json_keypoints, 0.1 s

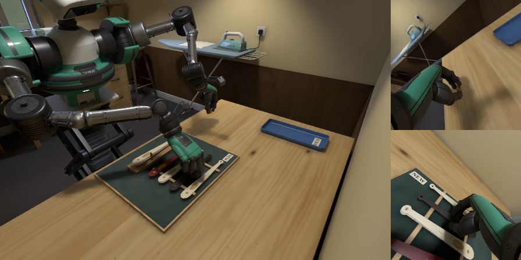R 635 3 30, 0 -3 -100, 100 5 0, 17, tips 15 30 125, 24 61 125, 6 61 126, -10 41 62, -21 39 56. L 491 305 87, 0 2 -100, 14 -99 -2, 11, tips 15 -33 124, 24 -59 125, 7 -58 125, -10 -41 61, -21 -40 56. Base. Camera 981 -398 508, -54 66 -52, 78 63 -1
{"right": {"points": [635.5, 6.6, 149.5, 616.8, 2.6, 29.7, 653.4, 4.3, 29.5], "thumb": [15.2, 29.8, 124.7], "index": [23.5, 61.5, 125.5], "middle": [6.3, 61.4, 125.5], "ring": [-9.6, 40.8, 61.6], "little": [-21.3, 39.5, 55.8]}, "left": {"points": [490.8, 302.8, 206.7, 492.9, 289.7, 86.5, 488.6, 320.2, 87.0], "thumb": [15.4, -32.7, 124.4], "index": [24.3, -58.6, 125.3], "middle": [6.5, -58.4, 125.1], "ring": [-9.9, -41.1, 61.3], "little": [-21.4, -40.4, 55.7]}, "base": [0.0, 0.0, 0.000]}

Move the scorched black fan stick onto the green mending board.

{"right": {"points": [635.3, 6.3, 149.7, 616.2, 2.4, 29.8, 653.8, 4.1, 29.7], "thumb": [16.3, 29.2, 124.7], "index": [23.5, 63.0, 125.5], "middle": [6.2, 62.4, 125.6], "ring": [-9.7, 40.9, 61.3], "little": [-21.1, 39.5, 55.8]}, "left": {"points": [490.7, 302.9, 206.8, 492.0, 295.1, 86.6, 489.2, 314.9, 87.0], "thumb": [15.5, -35.7, 123.6], "index": [23.1, -56.5, 125.2], "middle": [6.5, -57.1, 125.0], "ring": [-9.9, -41.1, 61.2], "little": [-20.9, -40.4, 55.3]}, "base": [-0.1, 0.2, 0.000]}
